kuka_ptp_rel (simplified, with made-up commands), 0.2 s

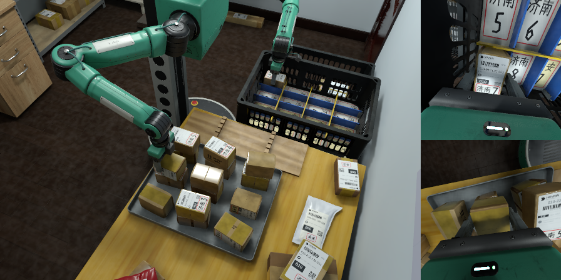R joints 77 129 -95 124 -92 73 -3, 190 -626 866, 0 0 -100, 5 100 0, 74. L joints 67 38 -94 120 65 -85 84, 428 125 743, 0 3 -100, -1 -100 -3, 68. Torso joints 572. Base. Camera 628 -1222 1916, -24 57 -79, 92 38 0

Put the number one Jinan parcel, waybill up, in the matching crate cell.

R: PTP_REL {A1 -0.05, A2 -0.04, A3 0.18, A4 -0.14, A5 0.15, A6 0.18, A7 -0.13}
R: GRIP(69.9)
